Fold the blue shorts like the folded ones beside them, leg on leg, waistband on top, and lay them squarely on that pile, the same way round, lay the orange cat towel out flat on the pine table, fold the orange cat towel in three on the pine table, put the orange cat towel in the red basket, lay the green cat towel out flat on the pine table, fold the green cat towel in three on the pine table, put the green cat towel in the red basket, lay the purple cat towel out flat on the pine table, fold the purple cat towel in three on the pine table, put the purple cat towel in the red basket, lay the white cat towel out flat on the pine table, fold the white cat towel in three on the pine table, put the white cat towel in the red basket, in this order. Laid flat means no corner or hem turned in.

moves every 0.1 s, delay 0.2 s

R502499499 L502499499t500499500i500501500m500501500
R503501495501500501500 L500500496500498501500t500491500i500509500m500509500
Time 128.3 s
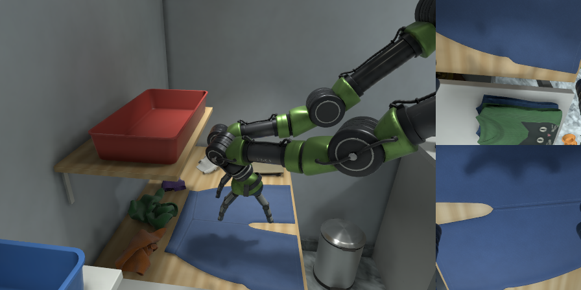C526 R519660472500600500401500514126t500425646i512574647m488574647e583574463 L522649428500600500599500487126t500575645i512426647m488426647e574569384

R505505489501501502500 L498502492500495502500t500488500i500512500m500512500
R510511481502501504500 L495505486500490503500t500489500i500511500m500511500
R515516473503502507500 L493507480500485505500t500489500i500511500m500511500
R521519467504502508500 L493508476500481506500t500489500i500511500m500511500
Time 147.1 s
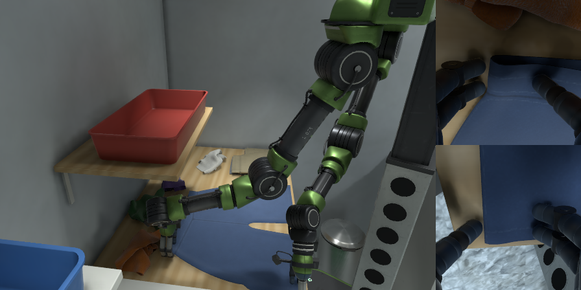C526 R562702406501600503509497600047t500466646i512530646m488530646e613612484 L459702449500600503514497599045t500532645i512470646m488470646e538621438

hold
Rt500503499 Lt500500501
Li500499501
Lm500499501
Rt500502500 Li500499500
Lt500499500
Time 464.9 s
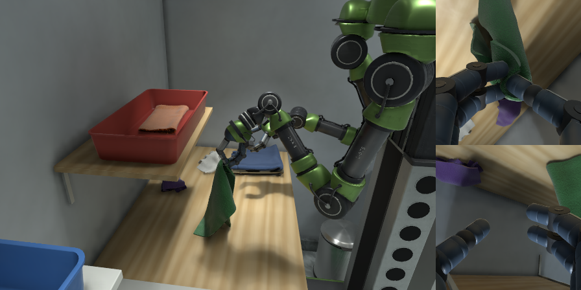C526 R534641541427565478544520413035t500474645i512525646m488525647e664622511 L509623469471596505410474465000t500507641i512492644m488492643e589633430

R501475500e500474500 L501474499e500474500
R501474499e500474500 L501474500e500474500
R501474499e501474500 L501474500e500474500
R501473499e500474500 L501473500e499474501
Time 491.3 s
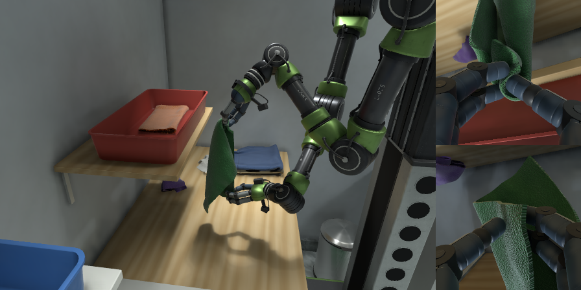C526 R512660473410533529468496405005t500490645i512514646m488510647e595586494 L508588469456588520442490419000t500506641i512492644m488491644e592594426

Rt500505500i500495500m500494500
Rt500506499i500495500m500493499
Rt500502499i500494500m500492499
Ri500494499m500496498
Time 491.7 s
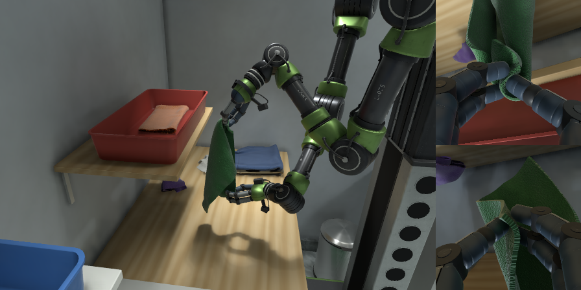C526 R512660473410533529468496405000t500492647i512510647m488508648e595586494 L508588469456588520442490419000t500506641i512492644m488491644e592594426

Ri500493499
Ri500493499
Ri500493499
Rt500510496i500493497m500492497
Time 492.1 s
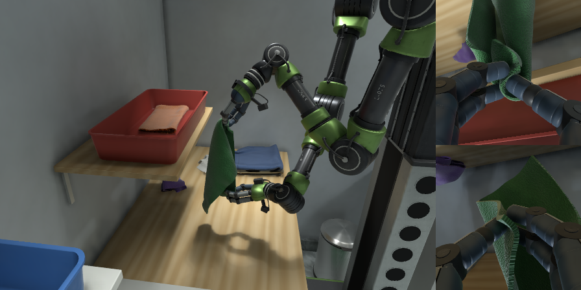C526 R512660473410533529468496405000t500491647i512507648m488507648e595586494 L508588469456588520442490419000t500506641i512492644m488491644e592594426

Rt500522488i500484491m500482491
Rt500533479i500476485m500474485
Rt500534477i500474484m500472484
hold
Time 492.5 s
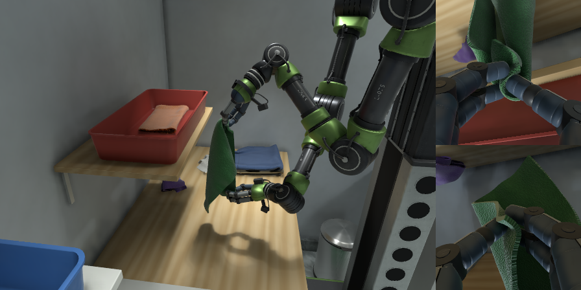C526 R512660473410533529468496405000t500492646i512505647m488505647e595586494 L508588469456588520442490419000t500506641i512492644m488491644e592594426

hold
hold
hold
hold
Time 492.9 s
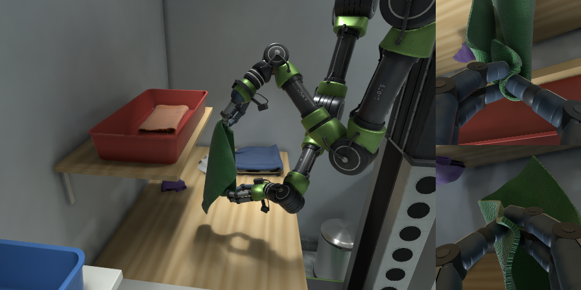C526 R512660473410533529468496405000t500492646i512505647m488505647e595586494 L508588469456588520442490419000t500506641i512492644m488491644e592594426

hold
hold
hold
hold
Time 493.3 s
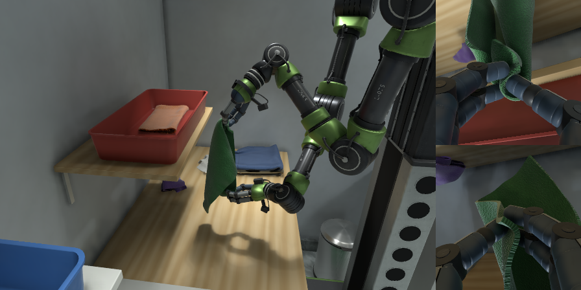C526 R512660473410533529468496405000t500492646i512505647m488505647e595586494 L508588469456588520442490419000t500506641i512492644m488491644e592594426

hold
hold
hold
hold
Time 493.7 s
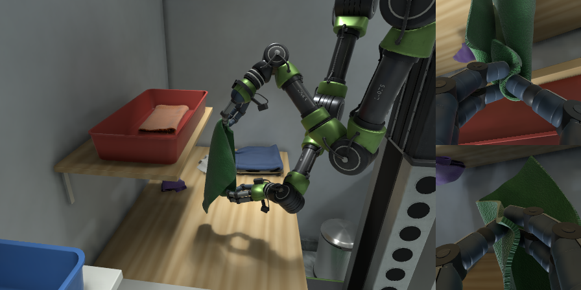C526 R512660473410533529468496405000t500492646i512505647m488505647e595586494 L508588469456588520442490419000t500506641i512492644m488491644e592594426

hold
hold
hold
hold
hold
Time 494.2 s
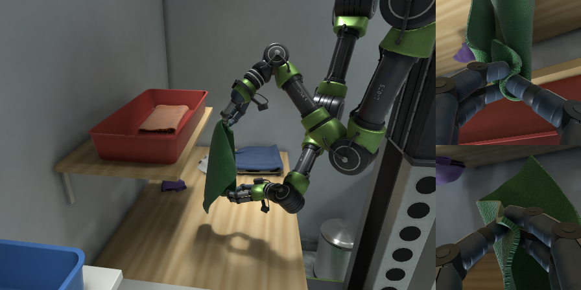C526 R512660473410533529468496405000t500492646i512505647m488505647e595586494 L508588469456588520442490419000t500506641i512492644m488491644e592594426

hold
R502498503500500497500 L502498499
R503496507500499493500 L501497498499501499500
R504493513499498489500 L501496496498501499500
R505490518499498485500 L501495495497502499500
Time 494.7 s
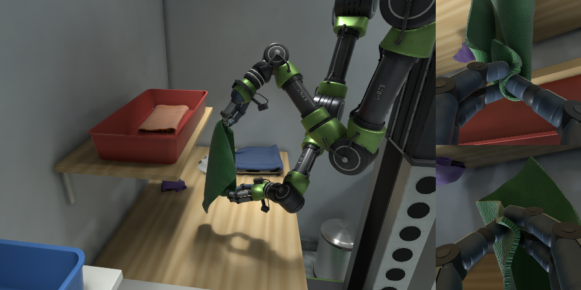C526 R512660474411534529468497405000t500492646i512505647m488505647e596587495 L508587469456588520442490419000t500506641i512492644m488491644e592594426

R505488520499497483500 L501495494497502499500
R504487521499496482500 L500496494497502498500
R504487521499496482500 L499497493497502498500
R503487520498495483500 L499498492497502498500
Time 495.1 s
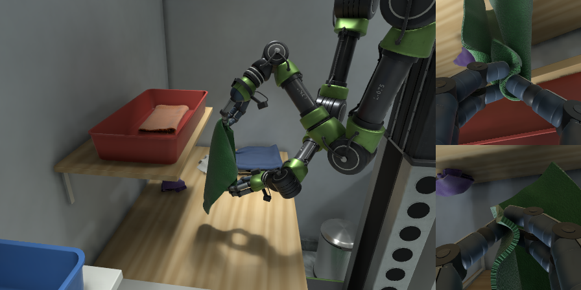C526 R514658479418550526471502404000t500492646i512504647m488505647e603591506 L508586467458589518440488421000t500506641i512492644m488491644e592594427

R503487520498494483500 L499499491497502498500
R502487520498493483500 L499500491497502498500
R502486520498493484500 L499501492497502498500
R501486520498492484500 L498503492497503498500
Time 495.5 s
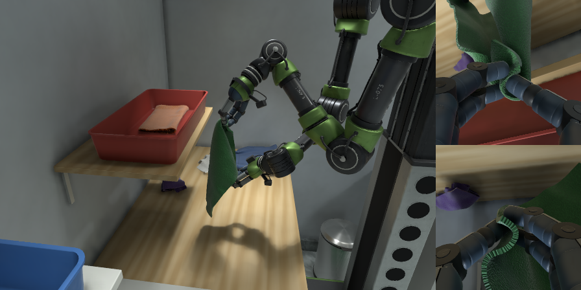C526 R515654486429567520478505403000t500493646i512504647m488505647e608594516 L507586464461591516437487423000t500506641i512492644m488492644e591593427

R501486520498491485500 L498504491497503498500
R500486521498490485500 L498505491497502498500
R499485520498489486500 L498506491497502498500
R499486520497489486500 L497508491497502498500
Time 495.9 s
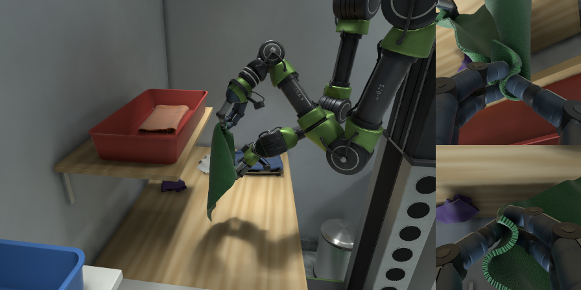C526 R515650493441580511489506401000t500493645i512504646m488505647e612595521 L506587461464592514435486426000t500506641i512492644m488492644e590593427

R499486520497488487500 L497509490497503498500
R498486520498487487500 L497510490497503498500
R498486519498486488500 L497511491497503498500
R498486518498485489500 L496512491497502498500
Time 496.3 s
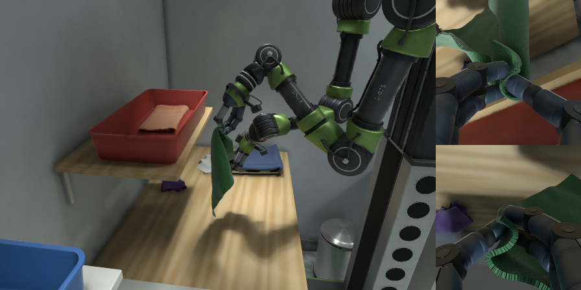C526 R514645499455589501503503400000t500493645i512504646m488505647e615595524 L505590458467594512432485428000t500506641i512492644m488492644e591594425

R498486518498485490500 L496513492498502498500
R497487518498484491500 L496514492498503498500
R497487518499484492500 L497516492498503498500
R496487517499483493500 L497517492497503497500
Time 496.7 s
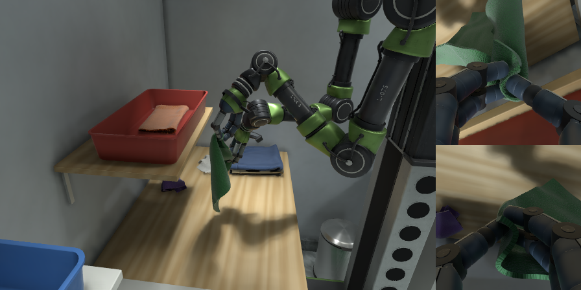C526 R514641505468594492521499402000t500493645i512504646m488505647e615595525 L503595455470595510430485431000t500506641i512492645m488492644e592594424

R496488516500483494500 L497518492497503497500
R496489515501482494500 L496518493497502498500
R496489515501482496500 L496519494498502498500
R496489514502482497500 L496519495498503498500
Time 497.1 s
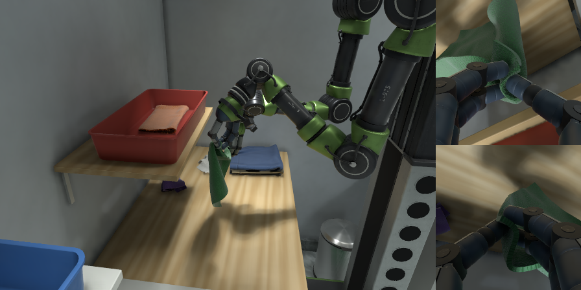C526 R512637511478597486540495408000t500493645i512504646m488504647e614595525 L502601452474596508427485434000t500506641i512492645m488492644e593594423

R497490513502482498500 L497520495498503497500
R497491512503482498500 L497521495498503497500
R497492511504482499500 L497521496498503498500
R497493510505482500500 L497522497498503498500
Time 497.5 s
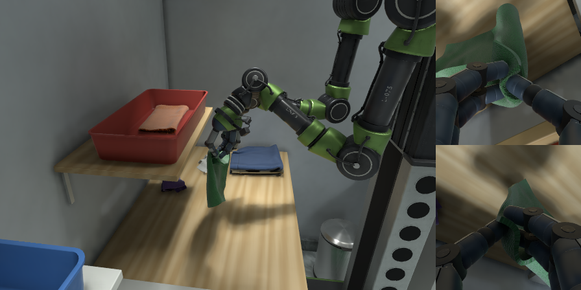C526 R511633516486598484558495419000t500493645i512504646m488504647e613595525 L500608451477597506424486436000t500506641i512492645m488492644e594594421

R497494509506482501500 L498522498498502498500
R498495509506482502500 L498522499498502498500
R498496508507483503500 L499522500498502498500
R499496507508483503500 L498522501498503497500
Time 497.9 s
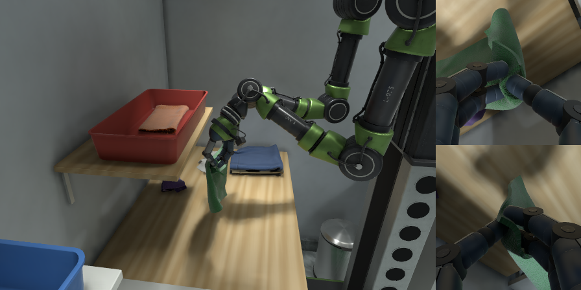C526 R509631519489599487574499433000t500493645i512504646m488504647e612595525 L499615450480598505422487439000t500506641i512492645m488492644e595594421

R499497505509484504500 L499522502498503497500
R499498505509484504500 L499522503
R499500504509486504500 L500520503499502498500
R500501503508487504500 L500518503499502498500
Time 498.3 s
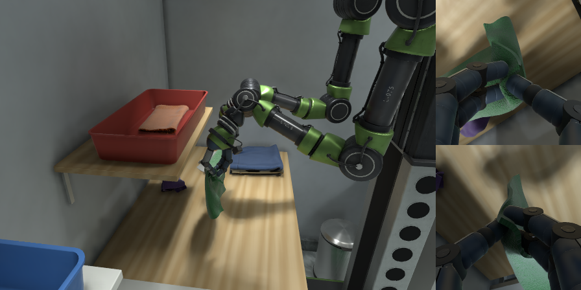C526 R508630522487599494586508449000t500493645i512504646m488504646e614595525 L498623450483599503420488442000t500506641i512492645m488492644e595594421

R501501501507490503500 L500514503
R501500500505493503500 L501510503499501499500
R501500500503496502500m500475485
hold
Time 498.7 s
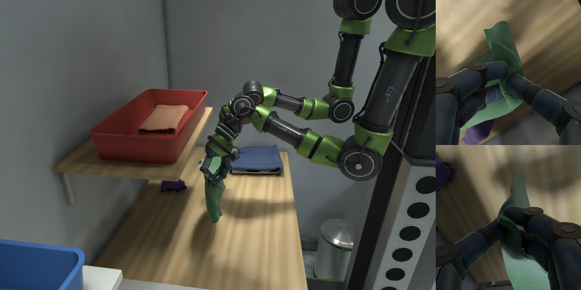C526 R508631523484599501592515463000t500493645i512504646m488503646e617595526 L498630451486599502418490443000t500506641i512491645m488492644e595594421

hold
hold
L501500499
hold
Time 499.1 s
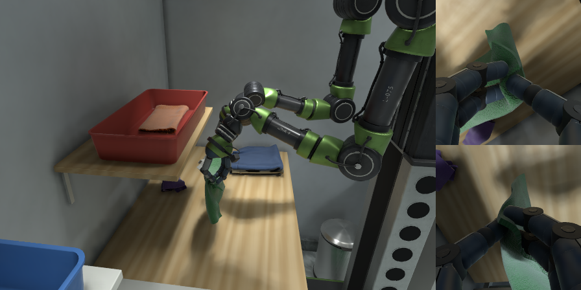C526 R508631523483598502592517466000t500493645i512504646m488503646e618595526 L498630452486599502418489444000t500506641i512491645m488492644e595594421

hold
hold
L501499500
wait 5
L501500500498502500500
L501500500496503499500
R501500500499499500500 L501500500494505499500
L500500499492507498500
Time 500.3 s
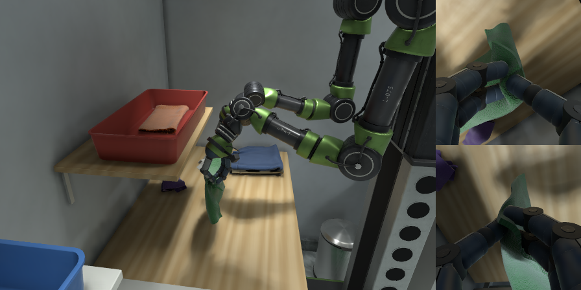C526 R508631523483598502592517466000t500493645i512504646m488503646e618595526 L498631452486599501418489444000t500506641i512491645m488492644e595594421

R501501501498499500500 L500501500491508498500
L500500500490509498500
R501501500498499501500 L501500500489509498500
R501501500 L501501499489509498500
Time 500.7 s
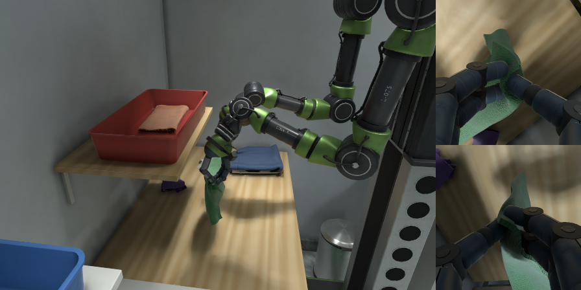C526 R508631523483598501593517466000t500493645i512504646m488503646e618595526 L498631451488599494414487451000t500506641i512491645m488492644e594594422

R502501500498498500500 L501501500490509498500
L501501500490508498500
R501501500498499500500 L501501500490508498500
R501501500499499501500 L501501499490508499500
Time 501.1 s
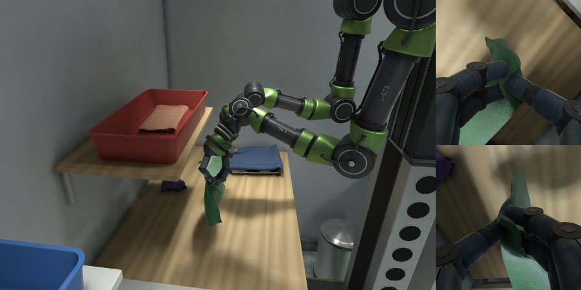C526 R508632523482598499593516467000t500493645i512504646m488503646e619595526 L498632451489598483409483463000t500506641i512491645m488493643e592594423

R501501500499499501500 L501501499490509499500
R501500500498499501500 L501501499490509498500
R501500500498499500500 L501501500490509498500
R501501500498499500500 L500501500490509498500
